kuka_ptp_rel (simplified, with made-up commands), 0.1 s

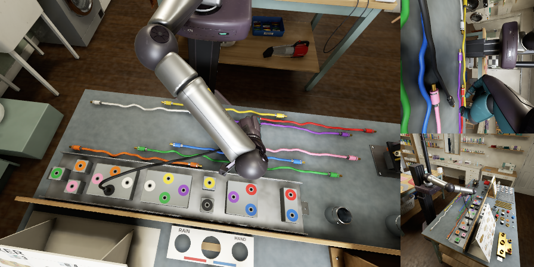R joints 11 92 68 62 144 -100 -2, 450 236 917, -36 58 -73, -85 -53 0, 12, tips 15 28 124, 15 66 125, 7 43 75, -10 40 66, -22 39 60. Torso joints 802. Base. Camera 747 74 1506, -41 -4 -91, -12 99 1

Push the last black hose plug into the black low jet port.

; hold
